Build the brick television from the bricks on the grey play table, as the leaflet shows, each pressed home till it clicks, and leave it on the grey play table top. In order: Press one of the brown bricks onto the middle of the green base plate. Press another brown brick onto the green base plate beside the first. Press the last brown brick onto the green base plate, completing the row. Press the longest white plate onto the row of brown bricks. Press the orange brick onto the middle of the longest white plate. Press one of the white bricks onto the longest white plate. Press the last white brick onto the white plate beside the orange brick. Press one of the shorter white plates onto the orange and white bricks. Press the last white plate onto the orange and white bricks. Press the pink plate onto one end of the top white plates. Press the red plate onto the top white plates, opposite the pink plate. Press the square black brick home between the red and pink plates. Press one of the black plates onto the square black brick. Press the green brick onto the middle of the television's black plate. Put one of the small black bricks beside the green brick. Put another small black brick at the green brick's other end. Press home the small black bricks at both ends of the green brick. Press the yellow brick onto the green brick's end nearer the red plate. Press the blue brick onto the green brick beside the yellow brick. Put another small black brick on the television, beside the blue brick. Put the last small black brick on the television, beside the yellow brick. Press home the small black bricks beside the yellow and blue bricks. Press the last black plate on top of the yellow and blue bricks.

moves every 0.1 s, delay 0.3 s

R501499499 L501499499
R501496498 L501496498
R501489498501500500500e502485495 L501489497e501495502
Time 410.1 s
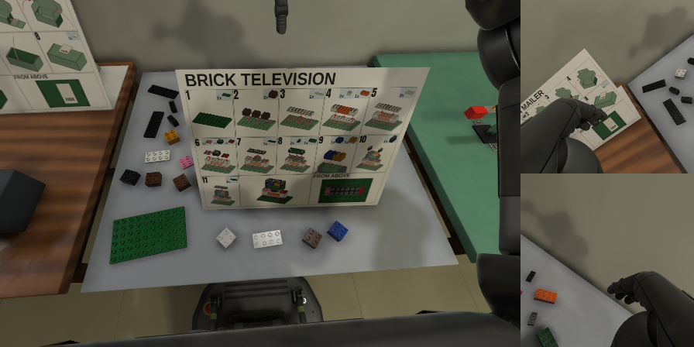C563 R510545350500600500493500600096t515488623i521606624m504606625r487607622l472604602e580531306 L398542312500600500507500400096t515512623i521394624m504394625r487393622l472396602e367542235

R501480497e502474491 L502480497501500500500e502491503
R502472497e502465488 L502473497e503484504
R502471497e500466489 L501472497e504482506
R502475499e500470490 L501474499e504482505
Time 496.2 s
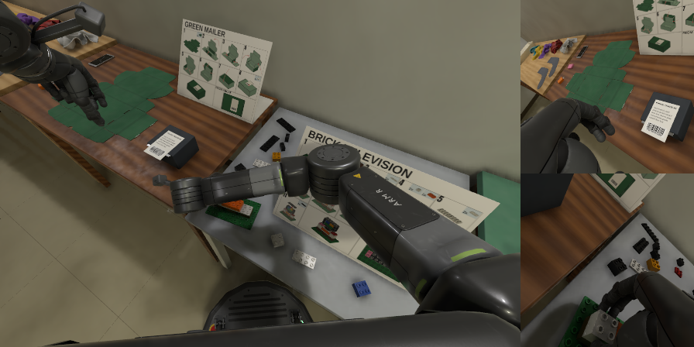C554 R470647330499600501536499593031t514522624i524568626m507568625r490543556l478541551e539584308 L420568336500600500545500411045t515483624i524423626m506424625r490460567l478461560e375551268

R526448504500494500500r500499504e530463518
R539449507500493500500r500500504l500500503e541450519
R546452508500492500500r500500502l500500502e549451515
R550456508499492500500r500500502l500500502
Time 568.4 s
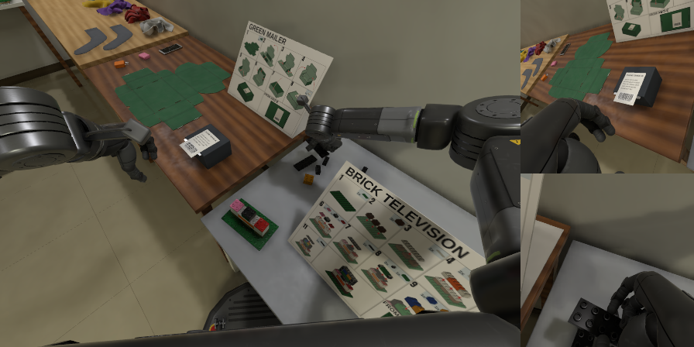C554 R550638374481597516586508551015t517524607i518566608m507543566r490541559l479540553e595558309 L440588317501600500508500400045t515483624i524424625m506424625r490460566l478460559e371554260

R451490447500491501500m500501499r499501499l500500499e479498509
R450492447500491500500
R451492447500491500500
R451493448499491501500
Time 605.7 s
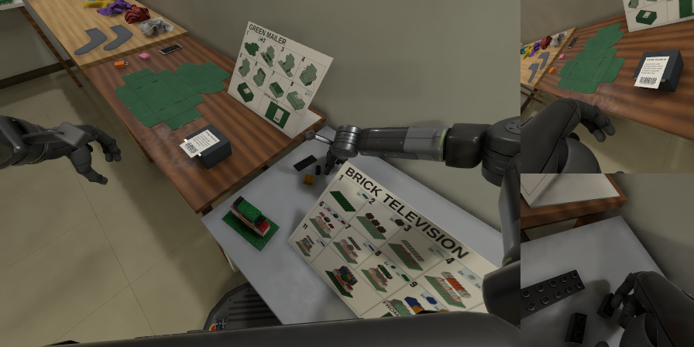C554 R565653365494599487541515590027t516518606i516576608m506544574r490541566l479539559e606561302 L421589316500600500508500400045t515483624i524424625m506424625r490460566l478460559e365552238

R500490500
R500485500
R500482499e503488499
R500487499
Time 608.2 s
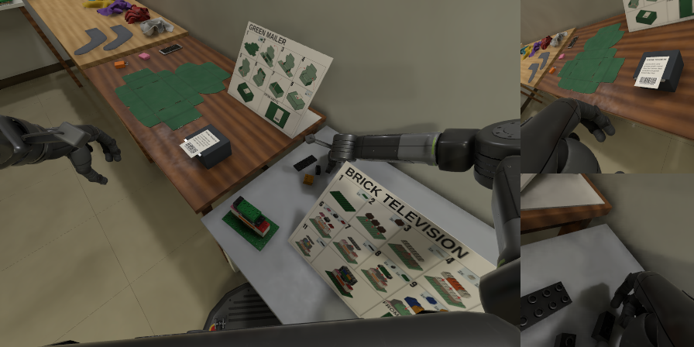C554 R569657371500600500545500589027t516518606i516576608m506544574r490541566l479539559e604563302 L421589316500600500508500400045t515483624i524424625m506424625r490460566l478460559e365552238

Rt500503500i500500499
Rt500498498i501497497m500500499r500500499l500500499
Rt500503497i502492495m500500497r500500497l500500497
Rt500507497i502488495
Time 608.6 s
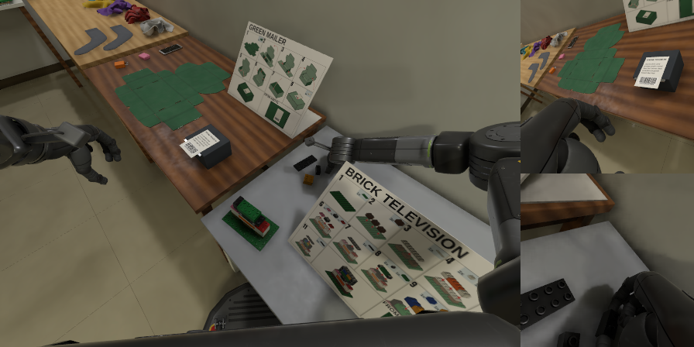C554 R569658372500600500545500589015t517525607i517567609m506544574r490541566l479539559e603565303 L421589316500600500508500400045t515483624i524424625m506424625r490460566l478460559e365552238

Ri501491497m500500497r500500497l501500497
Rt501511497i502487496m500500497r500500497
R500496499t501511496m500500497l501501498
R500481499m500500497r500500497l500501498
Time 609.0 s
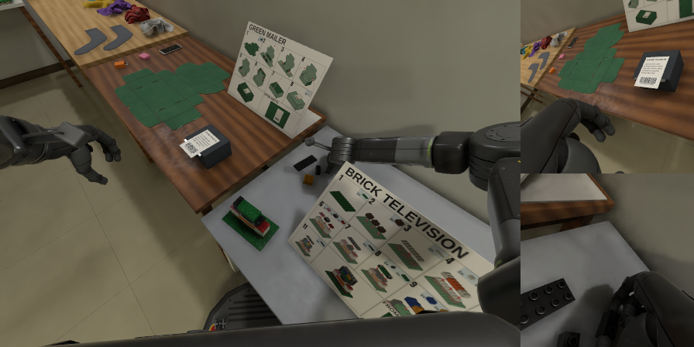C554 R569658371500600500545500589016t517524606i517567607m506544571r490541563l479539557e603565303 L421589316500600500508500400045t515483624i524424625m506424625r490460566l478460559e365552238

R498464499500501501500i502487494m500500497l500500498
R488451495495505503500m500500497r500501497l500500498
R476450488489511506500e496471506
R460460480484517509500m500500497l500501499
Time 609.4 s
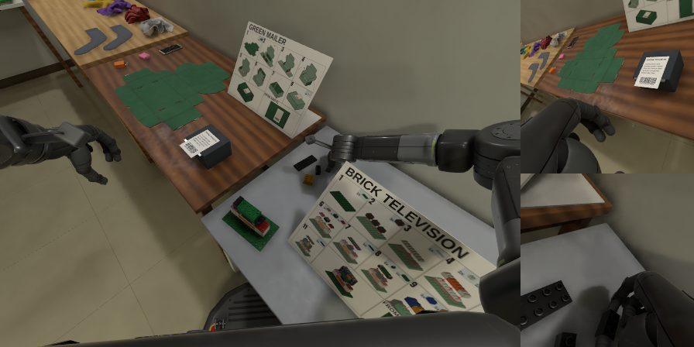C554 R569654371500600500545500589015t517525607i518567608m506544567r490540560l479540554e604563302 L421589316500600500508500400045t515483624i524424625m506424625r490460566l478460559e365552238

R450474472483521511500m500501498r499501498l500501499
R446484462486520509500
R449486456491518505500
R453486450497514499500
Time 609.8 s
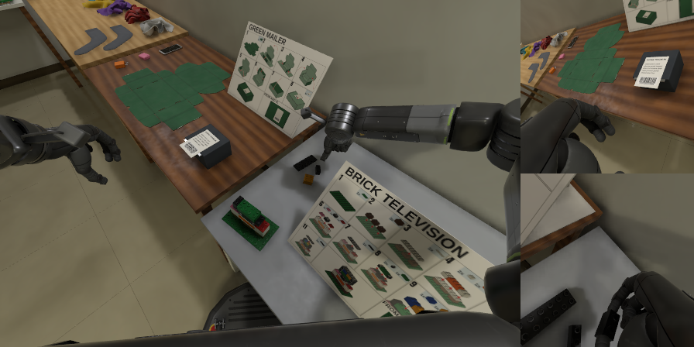C554 R557637365489598486559518579016t518525607i517567608m506544564r490541557l479540552e604553304 L421589316500600500508500400045t515483624i524424625m506424625r490460566l478460559e365552238

R455484446501509494500
R456484443505503491500
R457485443507498490500e457491517
R456489444508493491500
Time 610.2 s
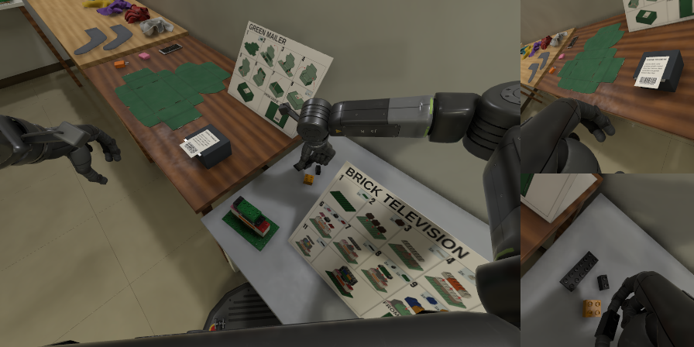C554 R537631347481596481574527562016t518525607i517567608m506545563r490542556l478541551e596552308 L421589316500600500508500400045t515483624i524424625m506424625r490460566l478460559e365552238

R455493446508490492500e440491516
R457497450507488495500e435490511
R461500455507487496500e437495506
R468504465505489498500e451503502
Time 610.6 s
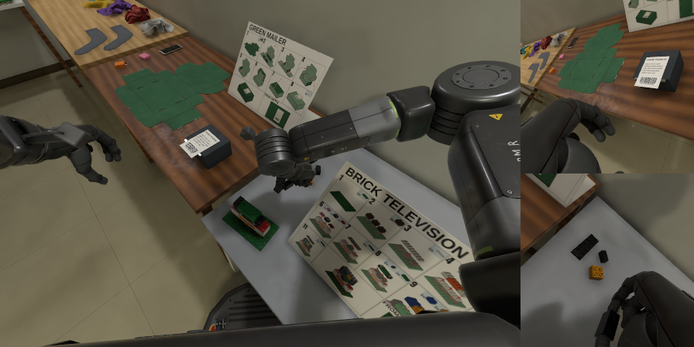C554 R520626326494599491574511567016t518525607i517567608m506545563r490542556l478541551e580549315 L421589316500600500508500400045t515483624i524424625m506424625r490460566l478460559e365552238

R477509474503491499500
R488506487502495501500
hold
R501500500
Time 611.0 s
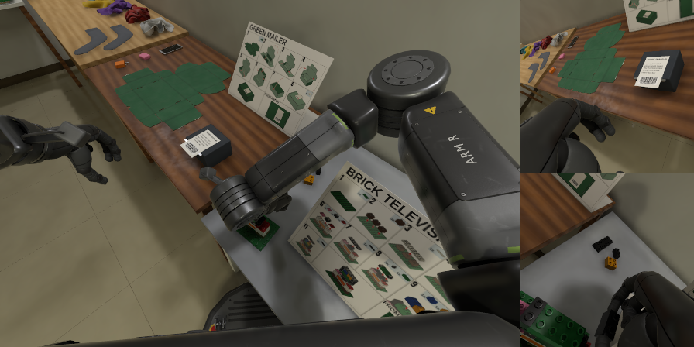C554 R506627310500600499562500578016t518525607i517567608m506545563r490542556l478541551e557547318 L421589316500600500508500400045t515483624i524424625m506424625r490460566l478460559e366552238

R501500500499500500500
hold
R501499500
R501501499
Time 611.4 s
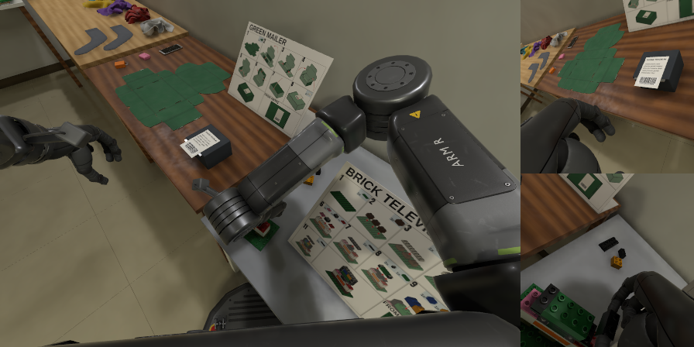C554 R503628308499600501560500580016t518525607i517567608m506545563r490542556l478541551e552549318 L421589316500600500508500400045t515483624i524424625m506424625r490460566l478460559e365552238

R502504499501501501500
R502510499501502501500
R501517499
R500518500
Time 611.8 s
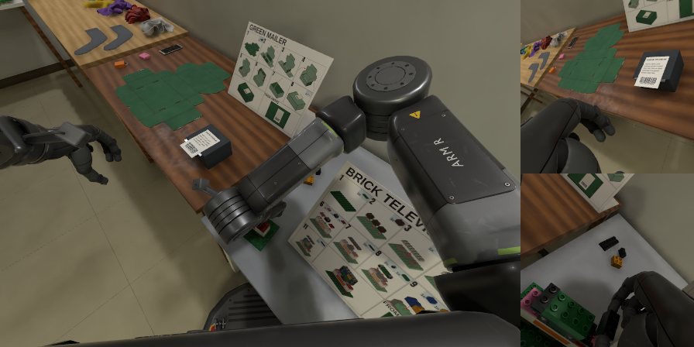C554 R503628307500600500560500580016t518525607i517567608m506545563r490542556l478541551e552549318 L421589316500600500508500400045t515483624i524424625m506424625r490460566l478460559e365552238

R500513500
R500506501
R500503500
R501502500
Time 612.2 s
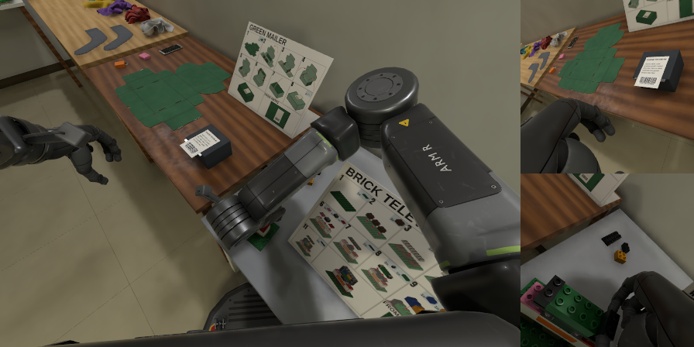C554 R503635307499600501561500579016t518525607i517567608m506545563r490542556l478541551e551553318 L421589316500600500508500400045t515483624i524424625m506424625r490460566l478460559e365552238

R501502499
R501502500
hold
Rt499510496r500501499l500501499
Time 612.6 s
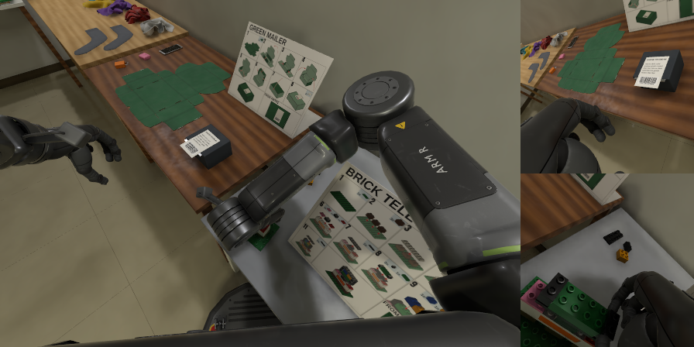C554 R503636308499600501561500579016t518525607i517567608m506545563r490542556l478541551e550554318 L421589316500600500508500400045t515483624i524424625m506424625r490460566l478460559e365552238

hold
hold
R501499500t499505498i501493497
Rt501500500i500499500l500499501
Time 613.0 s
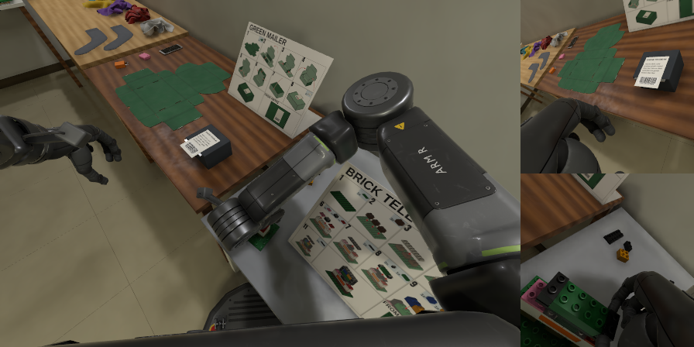C554 R503637308499600501561500579016t517525607i517567608m506545563r490542556l478542551e550555318 L421589316500600500508500400045t515483624i524424625m506424625r490460566l478460559e365552238

Rt500499500i500501500
Rt500498500i500502500
Rt500497500i500502500
R501497500t500497500i500503500
R501487499t498493500i499508499m500499504r500499502l501500501
R500477499t498496500m500498507r500498506l501499505
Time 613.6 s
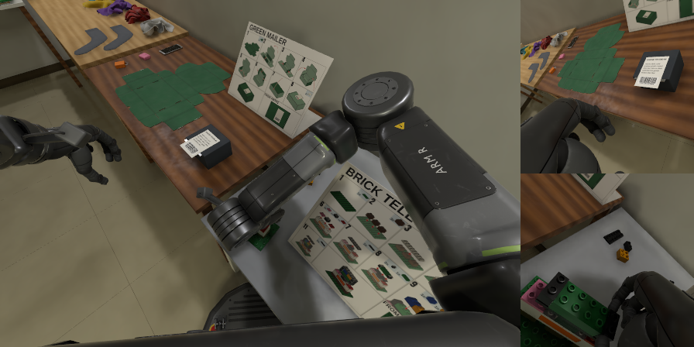C554 R503637308499600501561500579018t517523607i517568609m506545563r490543555l478541551e550555318 L421589316500600500508500400045t515483624i524424625m506424625r490460566l478460559e365552238

R500473500t499498499m500499507r500499504
R501477500m500500506r500499506l500499502
R501485500r500499505l501499503
Rm500500503r500499505
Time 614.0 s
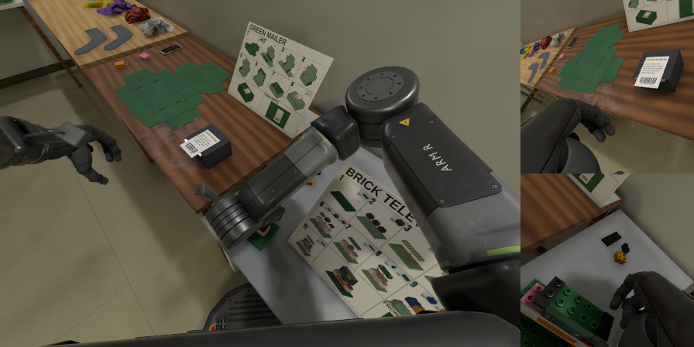C554 R503632307499600501561500579027t516517607i516575608m506543567r490541558l478540553e551552318 L421589316500600500508500400045t515483624i524424625m506424625r490460566l478460559e365552238

Rr500500502
Rr500500501l500500502
hold
hold
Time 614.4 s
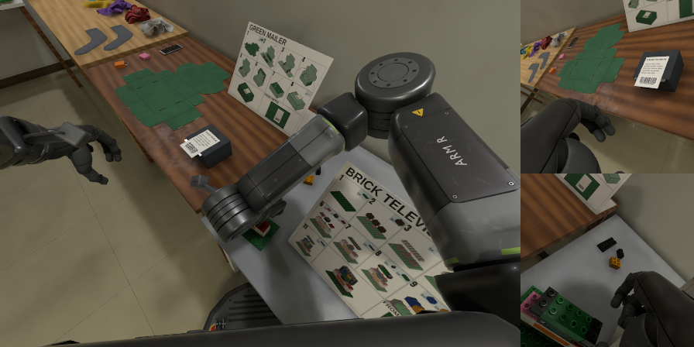C554 R503626308499600501561500579028t516517606i516577608m506543573r490540565l479539558e552548318 L421589316500600500508500400045t515483624i524424625m506424625r490460566l478460559e365552238

hold
R502500499
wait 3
Rt500499501i500501502m500500501
Rt501495508i500507510m499501512
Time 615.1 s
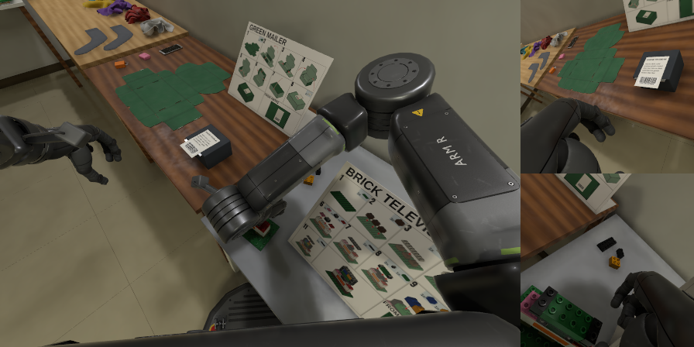C554 R503626307499600501561500579027t516517606i516577608m506543574r490540566l478539560e552548318 L421589316500600500508500400045t515483624i524424625m506424625r490460566l478460559e365552238

Rt503487515i502517516m498510532
Rt499477515i505524513m499538546
Rt498478508i507518505m501559535
Rm502543517
Ri503502499m502525501
Rt499497499m500511499
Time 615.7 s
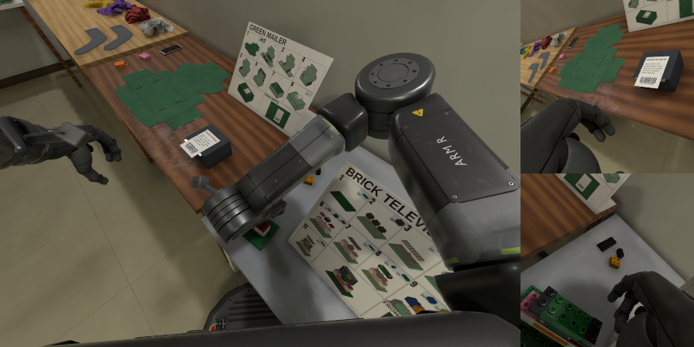C554 R503626307499600501561500579058t518503622i518597625m504555610r490540566l478539560e552548318 L421589316500600500508500400045t515483624i524424625m506424625r490460566l478460559e365552238

Rm500507499
hold
hold
hold
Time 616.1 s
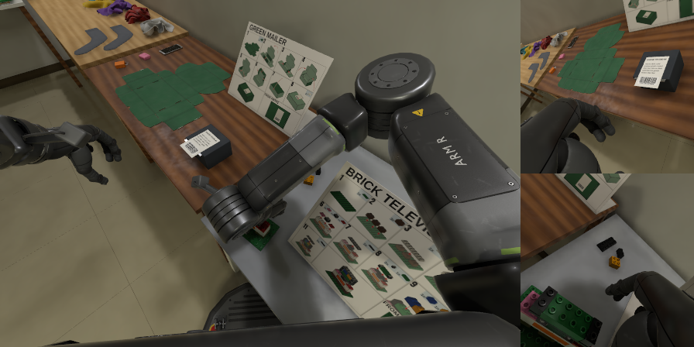C554 R503626307499600501561500579096t515489623i523602626m506604625r490540566l478539560e552548318 L421589316500600500508500400045t515483624i524424625m506424625r490460566l478460559e365552238

R500495500500492500500t500506502i500501500m500498500
R499490501499483500500t500513502i500495500m500493500
R498484503499475500500t500516501i500491500m500488500
R497482503499471500500i501490499m500488500
R497482504499468501500t500508499i501491499m500488500
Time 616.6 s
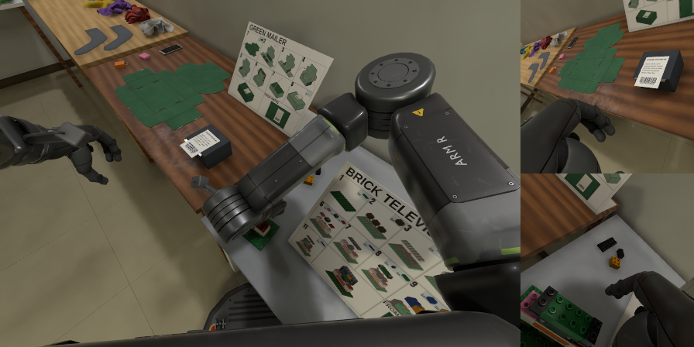C554 R503626307499600501559500581096t515489623i523602626m506606625r490540566l478539560e552547318 L421589316500600500508500400045t515483624i524424625m506424625r490460566l478460559e365552238

R496485504499468501500t500510500i500489500m500488500
R496488504499468500500t500508500i500488500m500488500
R496492504499468500500t500506500i500495500m500494500
R496497504499468500500t500503500i500496500m500495500
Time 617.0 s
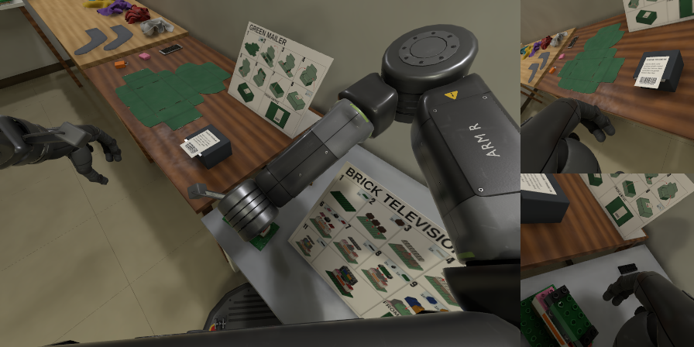C554 R502620309499600499524502597070t515506624i524589625m506591625r490540566l478539560e559538317 L421589316500600500508500400045t515483624i524424625m506424625r490460566l478460559e365552238

R495501504499468500500t500503500m500496500
R495506504499468499500t500504500i500497500m500497500
R495509504499469499500t500501500i500499500
R496512503499470500500t501505500i500497500m500497500
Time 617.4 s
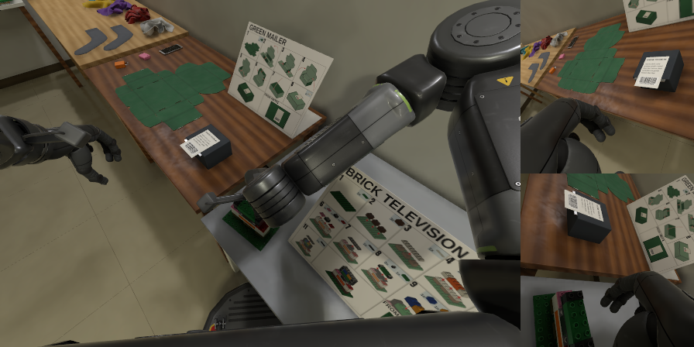C554 R499616310500600497479503598051t515514624i524580625m506580625r490540566l478539560e570532315 L421589316500600500508500400045t515483624i524424625m506424625r490460566l478460559e365552238

R497513503499474500500t500499500i499500500m501500500
R498513502499479500500t500499500i500501500m500501500
R498512502500484500500i500501500
R500508500500490500500
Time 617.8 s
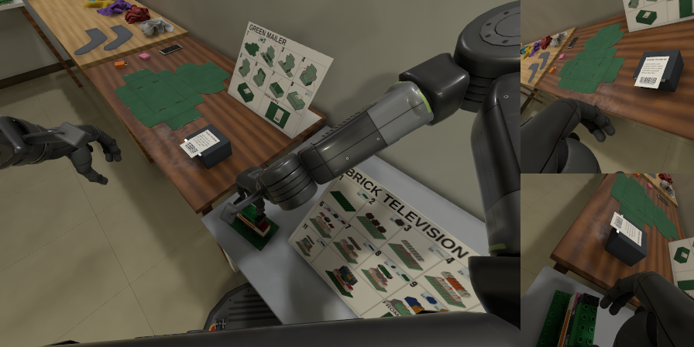C554 R497620312503600496440505580044t515517624i524577625m506577625r490540566l478539560e577532314 L421589316500600500508500400045t515483624i524424625m506424625r490460566l478460559e365552238

R501503500
hold
hold
R500505499
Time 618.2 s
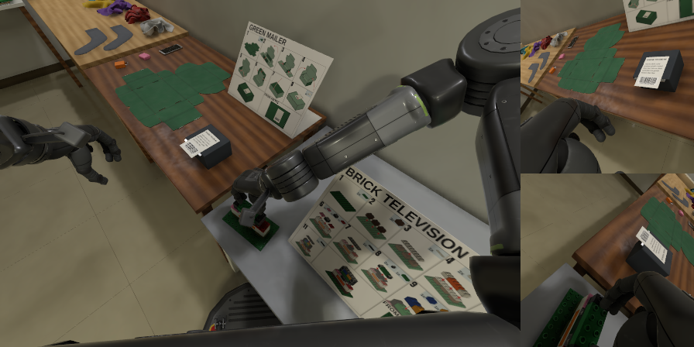C554 R496625313505600496423506563046t515517624i523577625m506578625r490540566l478539560e579533314 L421589316500600500508500400045t515483624i524424625m506424625r490460566l478460559e365552238

R500510499500501501500
R501511499
R502508500
R502507500e505515501
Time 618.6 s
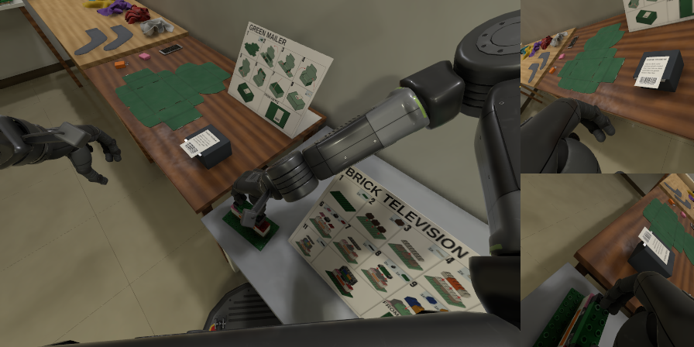C554 R496626313505600496422506563046t515516624i523577625m506578625r490540566l478539560e579534314 L421589316500600500508500400045t515483624i524424625m506424625r490460566l478460559e365552238

R503509499501500501500e509523500
R504512498501500502500e512527499
R505515498501500502500i501502501e510524499
Re505518500
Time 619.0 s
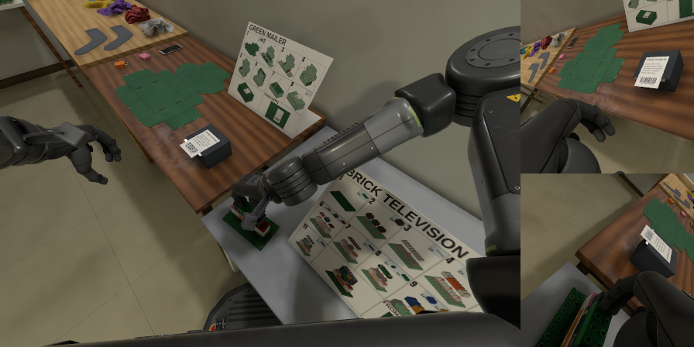C554 R496628313503600497423504563045t515516624i523576625m506577625r490540566l478539560e580538315 L421589316500600500508500400045t515483624i524424625m506424625r490460566l478460559e365552238

R504513499
R503505499500500499500t500501500m500501501e504508500
R500496500501500500500e504506499
R495494504503500503500t500501500i501502500e502509499
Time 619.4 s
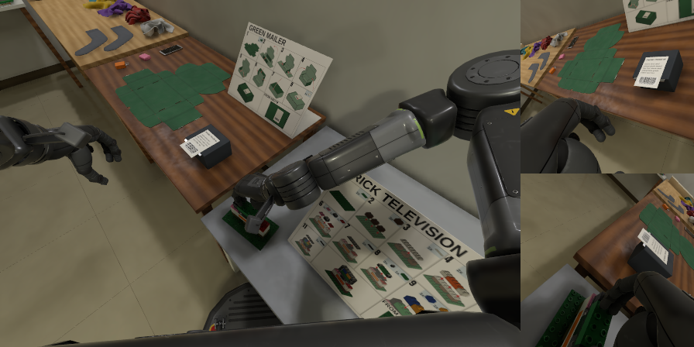C554 R496629313499600500423500563046t515516624i523576625m506577625r490540566l478539560e584545314 L421589316500600500508500400045t515483624i524424625m506424625r490460566l478460559e365552239

R491495508505500506500i500501500e502512499
R494502505504500505500i499500500e501512500
R498505502t500499500i499499500m500499500
R501507500499500499500
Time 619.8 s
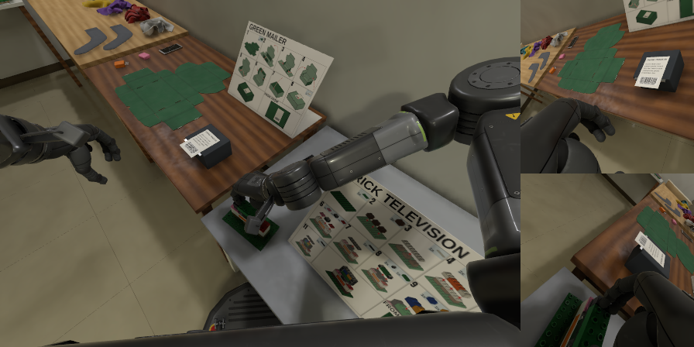C554 R495628314497600502423496563046t515517624i524578626m506578626r490540566l478539560e586547313 L421589316500600500508500400045t515483624i524424625m506424625r490460566l478460559e365552238

R502510500497500497500
R502513500496500495500
R503516500496500495500
Rt501500501
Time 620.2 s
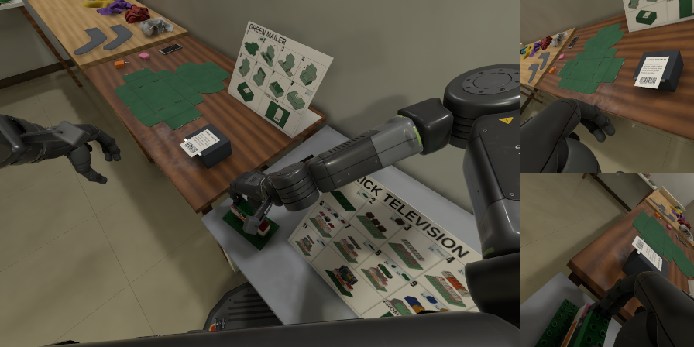C554 R493628315495600504423494563046t515516624i523578626m506577626r490540566l478539560e586549314 L421588316500600500508500400045t515483624i524424625m506424625r490460566l478460559e365552238

R504513499
R504505499500501501500i501500500
R502495499501501502500t501501501
R501490499
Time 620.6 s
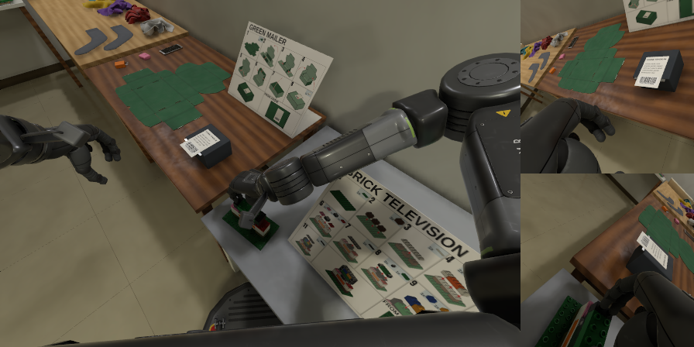C554 R493629316499600501422499563046t515516624i523577625m506577625r490540566l478539560e583546315 L421588316500600500508500400045t515483624i524424625m506424625r490460566l478460559e365552239

R500487499
R501491499501500501500
Rt499499500
hold
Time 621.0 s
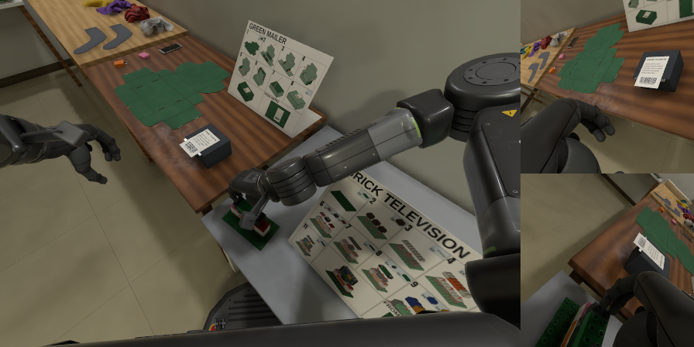C555 R493626315498600501423498564045t516517625i524577625m506577626r490540566l478539560e584546314 L421588316500600500508500400045t515483624i524424625m506424625r490460566l478460559e365552238

hold
hold
R505482501500503500500 L510501511500498500500
R512464502500506500500 L519504524500495500500
R526452505500512500500e523459486 L527512535500494500500e513510555
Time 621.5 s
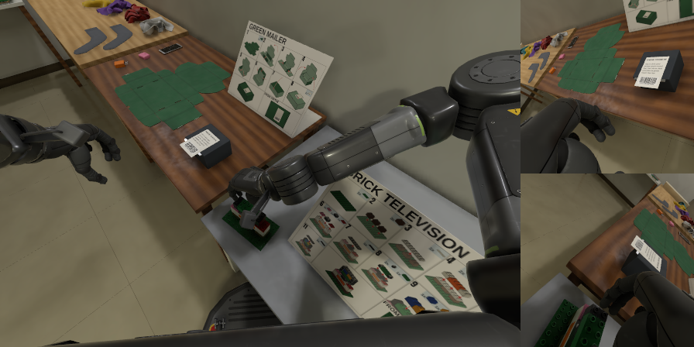C554 R493625315497600502423497564046t515516625i524577625m506577626r490540566l478539560e584545313 L421588316500600500508500400045t515483624i524424625m506424625r490460566l478460559e365552238

R540451507499517499500e533460477 L529520539500494501500e518512556
R549452508499520499500e540464469 L528527537500494501500e520514550
R552452508499521499500 L526531533500494500500
R552453508499520499500 L521530526501495500500
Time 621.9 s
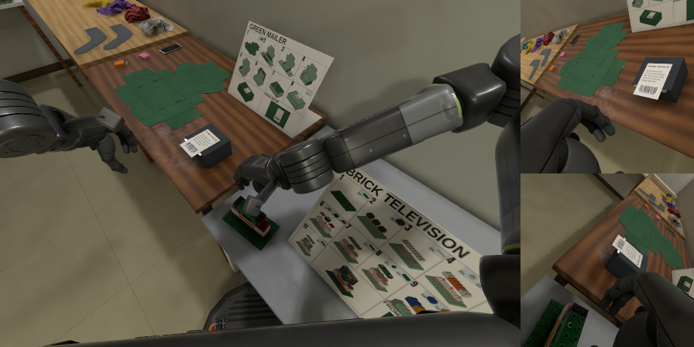C554 R500611316497600502431497572046t515516625i524577625m506577626r490540566l478539560e590536310 L428592326501600500514500401045t515483624i524424625m506424625r490460566l478460559e368555251

R552453508499519499500 L515525519501497500500
R553454509499519499500 L509515510
R553455508499520499500
R551459508499519499500e529496459 L501499500
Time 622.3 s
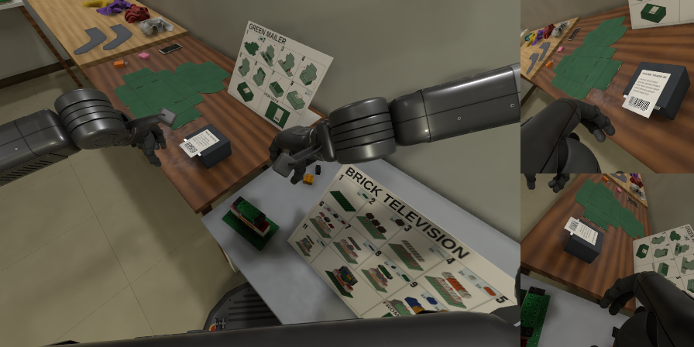C555 R520592320499600502453498588046t515516625i524577625m506577626r490540566l478539560e606523296 L437604339500600500521500402045t515483624i524424625m506424625r490460566l478460559e376561269

R547464508499518499500
R540471507499516499500
R530479505499512499500
R517488503499507499500
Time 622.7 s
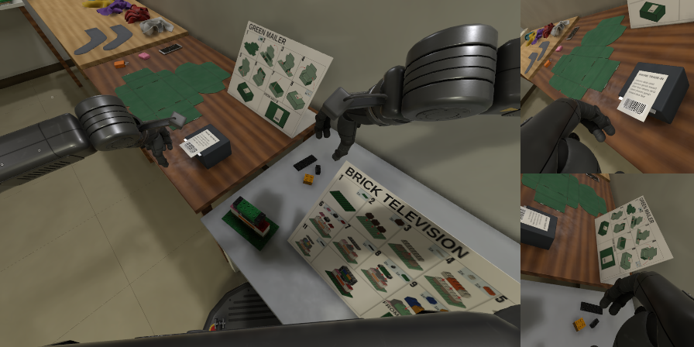C554 R540576323499600501478499598046t515516625i524577625m506577626r490540566l478539560e621521279 L439607341500600500522500402045t515483624i524424625m506424625r490460566l478460559e378563272

R506495502
hold
hold
R500500499
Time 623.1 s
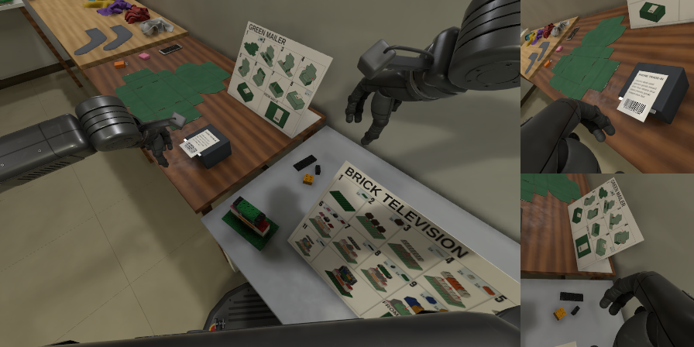C554 R550568325500600500493500600046t515516625i524577625m506577626r490540566l478539560e626522271 L439607341500600500522500402045t515483624i524424625m506424625r490460566l478460559e378563272

B499501497
B496503488
B492506474
B488509460
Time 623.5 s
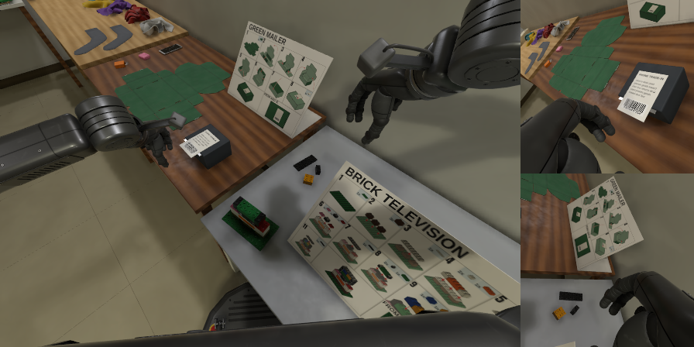C554 R551568325500600499493501600046t515516625i524577625m506577626r490540566l478539560e626522271 L439607341500600500522500402045t515483624i524424625m506424625r490460566l478460559e378563272

B484512448
B481515438
B479517429
B479518425
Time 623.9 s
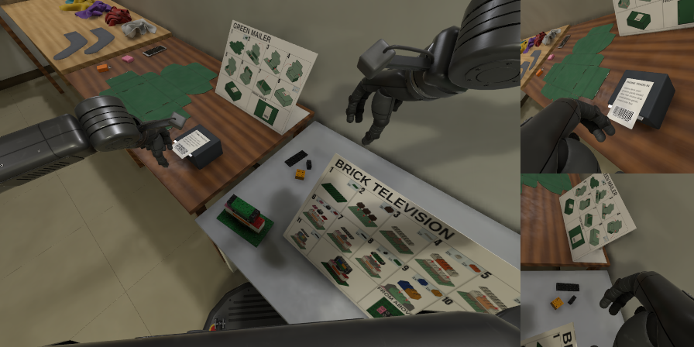C555 R551569325500600499493501600046t515516625i524577625m506577626r490540566l478539560e626522273 L439607340500600500522500402045t515483624i524424625m506424625r490460566l478460559e377563270

B478519422
B477519421
B478518425
B480517431
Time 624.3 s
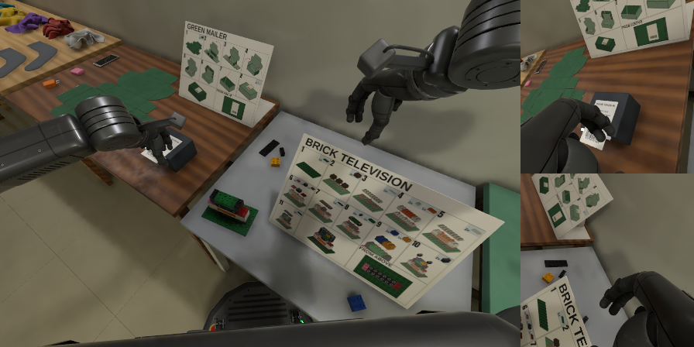C554 R550569325500600500493500600046t515516625i524577625m506577626r490540566l478539560e625522276 L439607341500600500522500402045t515483624i524424625m506424625r490460566l478460559e377563270

B482515438
B484512448
B488509460
B492506473
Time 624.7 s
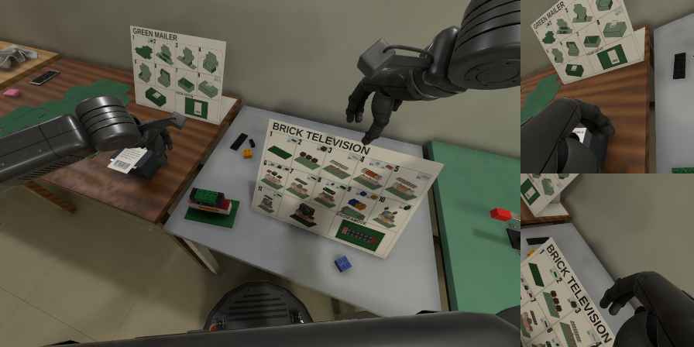C554 R551568325500600500493500600046t515516625i524577625m506577626r490540566l478539560e626522275 L439607341500600500522500402045t515483624i524424625m506424625r490460566l478460559e377563271

B496503487
hold
hold
hold
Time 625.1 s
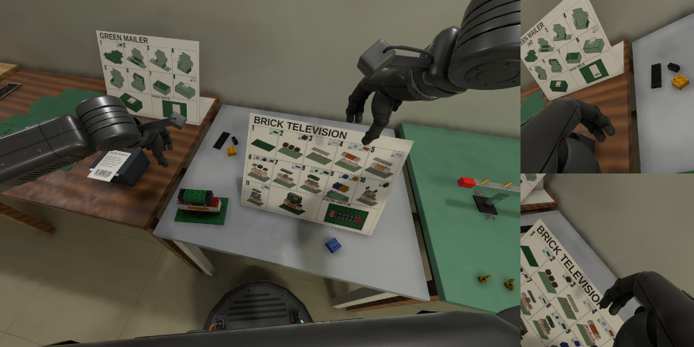C554 R551568325500600500493500600046t515516625i524577625m506577626r490540566l478539560e626522272 L439607341500600500522500402045t515483624i524424625m506424625r490460566l478460559e378563272

hold
hold
L495502513499499499500
L492505527
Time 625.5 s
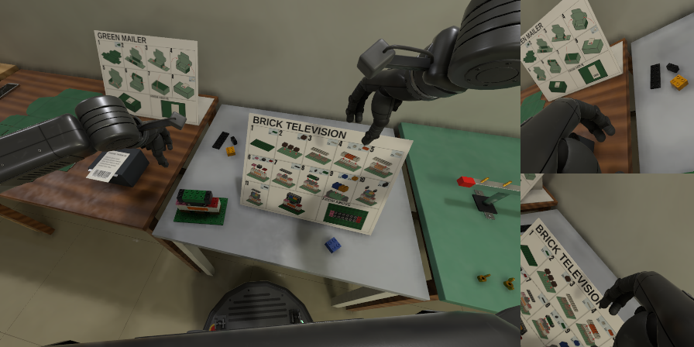C554 R551569325500600499493501600046t515516625i524577625m506577626r490540566l478539560e626522270 L439607341500600500522500402045t515483624i524424625m506424625r490460566l478460559e378563272

L491508536498499498500
L492509537498499498500
L494510536498498497500
L497511535499498497500
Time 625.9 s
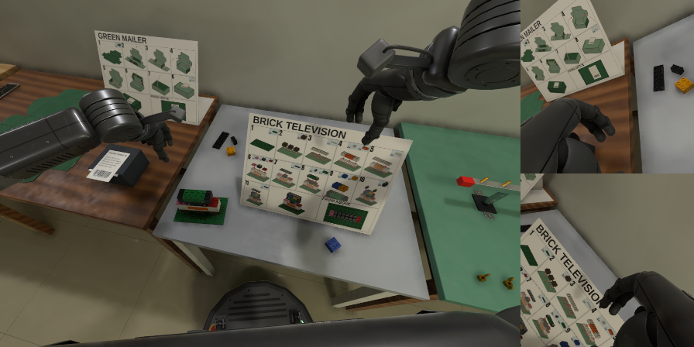C554 R551569325500600500493500600046t515516625i524577625m506577626r490540566l478539560e626522271 L437608348501600499523498403045t515483624i524424625m506424625r490460566l478460559e379564274

L502513534499498497500e517504519
L506514533499498496500
L511515531500497496500
L515517528500497496500
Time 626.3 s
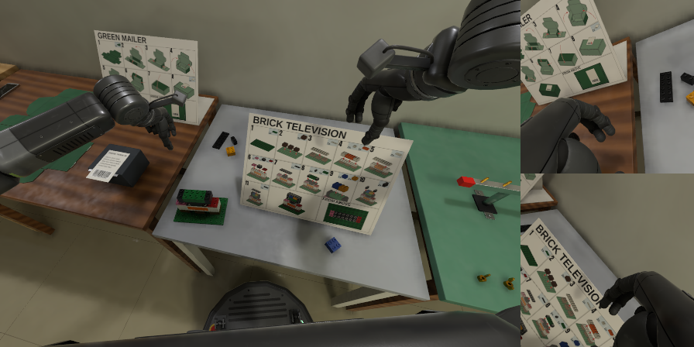C554 R551569325500600499493501600046t515516625i524577625m506577626r490540566l478539560e626522271 L435613362506600495525494403045t515483624i524424625m506424625r490460566l478460559e384566280

L520518524500497496500
L523518521501497497500
L525518519501497498500
L526519516501498499500
